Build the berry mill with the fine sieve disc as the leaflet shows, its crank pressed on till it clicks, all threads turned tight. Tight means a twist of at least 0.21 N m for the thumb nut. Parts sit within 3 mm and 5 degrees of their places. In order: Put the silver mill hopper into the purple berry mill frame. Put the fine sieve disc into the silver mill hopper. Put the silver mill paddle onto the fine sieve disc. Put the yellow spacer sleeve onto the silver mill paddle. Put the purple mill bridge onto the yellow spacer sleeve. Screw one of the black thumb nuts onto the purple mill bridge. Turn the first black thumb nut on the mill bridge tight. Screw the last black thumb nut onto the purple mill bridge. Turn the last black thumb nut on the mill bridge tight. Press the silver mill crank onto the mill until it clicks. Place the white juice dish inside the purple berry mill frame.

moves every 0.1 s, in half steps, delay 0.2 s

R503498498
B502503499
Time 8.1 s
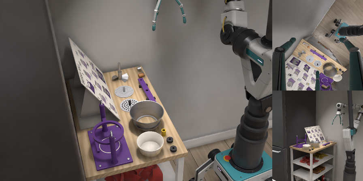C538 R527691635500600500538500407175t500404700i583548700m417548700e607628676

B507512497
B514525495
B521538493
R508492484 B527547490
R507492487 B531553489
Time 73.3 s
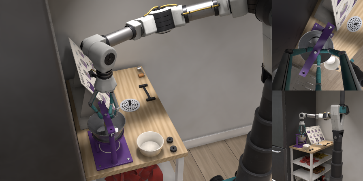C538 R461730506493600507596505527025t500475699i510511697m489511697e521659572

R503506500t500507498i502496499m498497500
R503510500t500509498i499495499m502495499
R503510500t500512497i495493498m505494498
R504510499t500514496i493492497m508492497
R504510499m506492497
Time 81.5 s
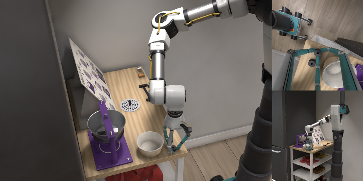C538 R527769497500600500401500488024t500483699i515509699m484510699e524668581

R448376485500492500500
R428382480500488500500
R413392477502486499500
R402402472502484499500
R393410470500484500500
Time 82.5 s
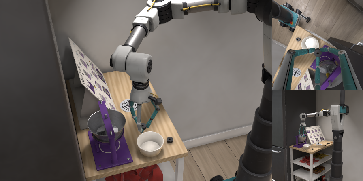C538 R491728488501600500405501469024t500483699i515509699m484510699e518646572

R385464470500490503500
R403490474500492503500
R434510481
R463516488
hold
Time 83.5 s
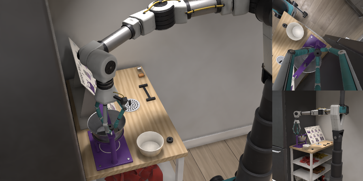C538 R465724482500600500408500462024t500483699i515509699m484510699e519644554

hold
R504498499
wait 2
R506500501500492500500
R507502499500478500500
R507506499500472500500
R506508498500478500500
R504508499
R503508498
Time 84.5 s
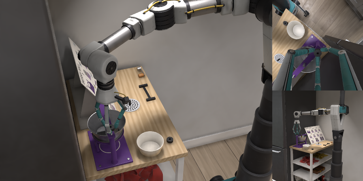C538 R466725482500600500413500451024t500483699i515509699m484510699e519644554

R503508498
R503510498
R503512500
R502498499
hold
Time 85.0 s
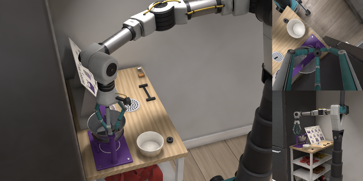C538 R466726482500600500414500449023t500482699i515509699m484509699e519645554

hold
hold
hold
hold
R504496499500498500500
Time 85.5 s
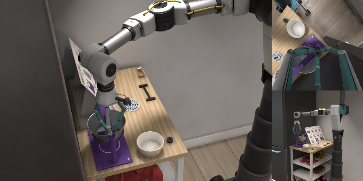C538 R466726482500600500414500449023t500482699i515509699m484509699e519645554

R504494499500492500500
R504496499500488500500
R504500499
R504506499
R504510499
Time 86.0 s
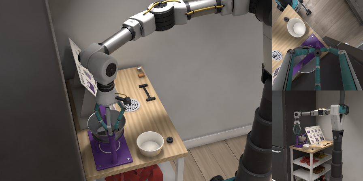C538 R466726482500600500417500445023t500482699i515509699m484509699e519645554

R504512499
R504512499
R504512499
R504512499
R504510499t500509498i486492495
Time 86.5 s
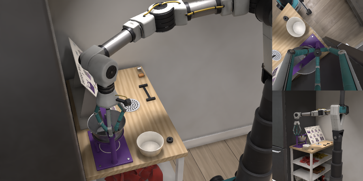C538 R466729482500600500417500445023t500482699i515509699m484510699e519646554

R504498499
hold
hold
hold
hold
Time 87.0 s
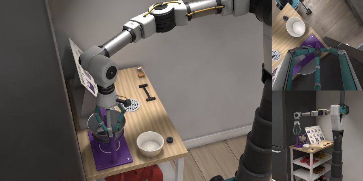C538 R466729482500600500417500445023t500483699i515509699m484510699e519646553

hold
R504498499500546500500
R503498500500592500500t500512496i482489492m519490493
R503498500500628500500i481489492
R503498500502636499500t500513496m519489493
R503498500500638500500i480489492
R503498500500640500500
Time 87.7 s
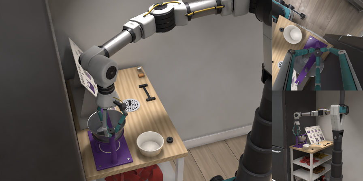C538 R466729482500600500400500503023t500483699i516509699m485510699e519646553

R503498500500640500500
R503498500500642500500
R504498499500640500500
R504496499501640502500i479491492m517488493
R504496499500640500500
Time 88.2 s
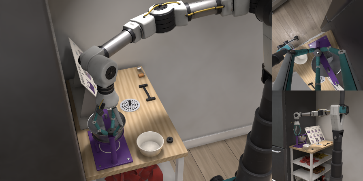C538 R465729482500600500442500581023t500483699i516508699m485510699e519647553

R504496499500640500500
R504496499500640500500
R504496499500640500500
R504496499500642500500
R504496499500642500500
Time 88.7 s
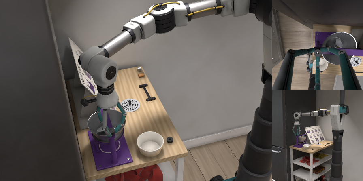C538 R465729482500600500540500592023t500482699i516508699m485509699e519647553

R504496499500640500500
R504496499500640500500
R504496499500640500500
R504496499500640500500
R504496499500640500500
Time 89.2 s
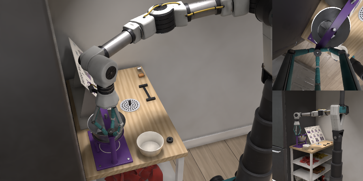C538 R465729482500600500600500503023t500482699i515509699m484509699e519647554

R504496499500640500500
R504496499500640500500
R504496499500640500500
R504494499500642500500
R504494499500642500500
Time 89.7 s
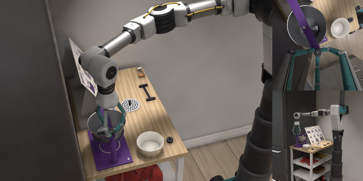C538 R465729482500600500554500416023t500482699i515509699m484509699e519648554

R504494499500640500500
R504494499500632500500
R504494499500594500500
R504494499500552500500
hold
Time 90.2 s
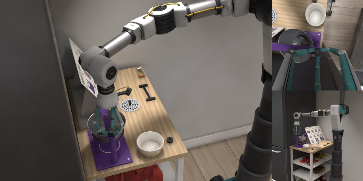C538 R465729482500600500461500408023t500482699i515509699m484509699e520648553

hold
hold
hold
R504496499
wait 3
Rt500508498i488494496m511493496
R503494500500498500500t500501500i498499500m502499500
Rt500499500i501500500m499500500
R503496500500490500500t500499500i501501500m499501500
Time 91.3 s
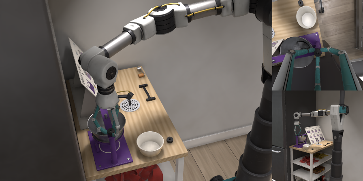C538 R466729482500600500454500411024t500482699i515509699m484509699e520648553

R503496500500452500500t500498499i501501499m499501499
R504496499500404500500t500498500i502501500m498501500
R504498499500368500500t500495500i504502500m497502500
R503498498500354500500
R502498499500350500500
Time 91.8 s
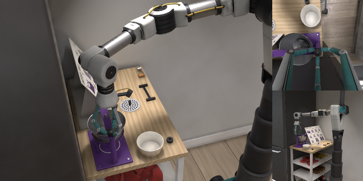C538 R466728482500600500497500400032t500478699i519511699m481511699e519648553

R502498499500350500500
R504498499500348500500m499500500
R504496499498348501500
R504496499498348501500
R503496500498350501500
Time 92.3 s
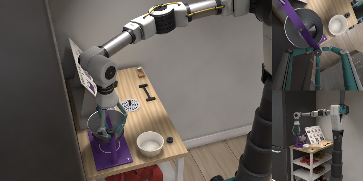C538 R465729482501600500582500443037t500475699i521512699m479512699e520648553

R504498499501350502500
R503498498501348502500
R503498498501348502500
R502498499500348500500
R503496500500350500500
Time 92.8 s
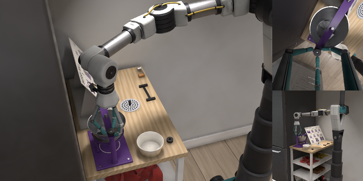C538 R466728482500600500581500558037t500475699i521512699m478512699e519647553

R504496499500350500500
R504496499500348500500
R504498499500348500500
R503498498500348500500
R503498498500350500500
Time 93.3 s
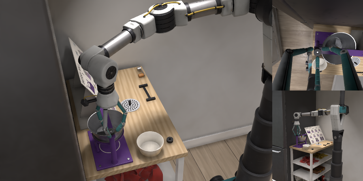C538 R466728482500600500495500600037t500475699i521512699m478512699e519646553

R504498499500350500500
R503498500500348500500
R503498500500348500500
R503498500500348500500
R504498499500350500500
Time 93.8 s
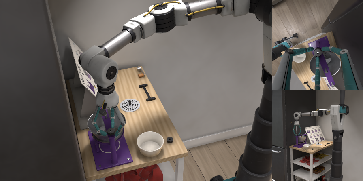C538 R465728482500600500408500540037t500475699i521512699m478512699e519646553

R504496499500358500500
R504496499500398500500
hold
R503498498500482500500
hold
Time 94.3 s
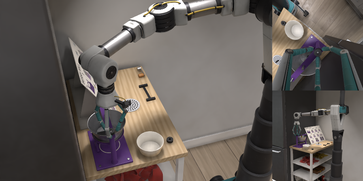C538 R466728482500600500416500445037t500475699i521512699m478512699e519646554

hold
hold
Rt500504500i496498500m504498500
hold
Rt500504500i496498500m504498500
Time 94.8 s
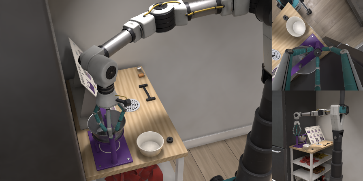C538 R465728482500600500417500444035t500476699i520512699m479512699e519646553

R503496500500508500500t500504500i497498500m504498500
R503498500500546500500t500504499i495497499m505497499
R503498500500590500500t500508497i489493496m511494496
R503498500500622500500t500509497i486493495m512492495
R504496499500636500500t500509497
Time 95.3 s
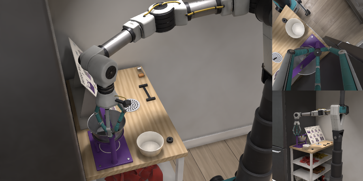C538 R465729482500600500404500472024t500482699i516509699m484510699e519646553

R504496499500638500500i486494495m511492496
R504496499500640500500t500509497m511491496
R503496500500640500500i485493495m512491496
R503496500500642500500t500510497m512491495
R503496500500642500500i485493495m513491495
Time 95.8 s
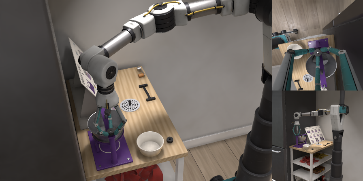C538 R465729482500600500426500567024t500482698i516509699m484509699e519646553

R504496499500640500500t500511497i484493494m514490495
R504496499502640499500t500512496i483492493m515490494
R504496499500640500500t500513496i481491493m516489493
R504496499500642500500
R504496499500640500500
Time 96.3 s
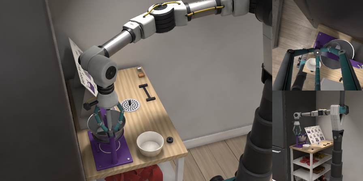C538 R465729482500600500510500600023t500482698i515509699m484509699e519647553

R504496499500640500500i482491493
R504496499500640500500
R504496499500642500500
R504496499500642500500
R504496499500640500500
